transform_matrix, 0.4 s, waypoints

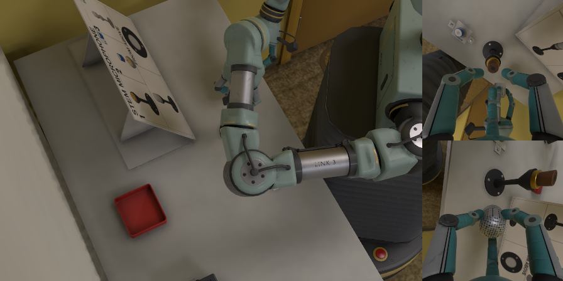R 421 -41 113, 25 58 -77, 86 24 46, 35, tips 0 -26 145, 22 13 146, -23 13 145. L 428 82 211, 0 0 -100, 97 24 0, 38, tips 0 27 146, 23 -13 146, -23 -13 147. Base. Camera 403 880 1687, 5 -41 -91, -99 -14 1
right matrix: -0.452 0.855 0.253 0.421 0.777 0.239 0.582 -0.041 0.438 0.460 -0.773 0.113; gripper: 0.035; thumb: 0.000 -0.026 0.145; index: 0.022 0.013 0.146; middle: -0.023 0.013 0.145
left matrix: -0.241 0.970 0.000 0.428 0.970 0.241 -0.001 0.082 -0.001 -0.001 -1.000 0.211; gripper: 0.038; thumb: 0.000 0.027 0.146; index: 0.023 -0.013 0.146; middle: -0.023 -0.013 0.147
base: 0.000 0.000 0.000

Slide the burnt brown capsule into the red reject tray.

right matrix: -0.453 0.855 0.253 0.421 0.777 0.239 0.583 -0.041 0.438 0.461 -0.772 0.113; gripper: 0.021; thumb: 0.000 0.006 0.128; index: -0.016 -0.009 0.118; middle: 0.015 -0.010 0.116
left matrix: -0.241 0.970 0.000 0.428 0.970 0.241 -0.003 0.083 -0.003 -0.001 -1.000 0.183; index: 0.024 -0.013 0.147; middle: -0.024 -0.014 0.147
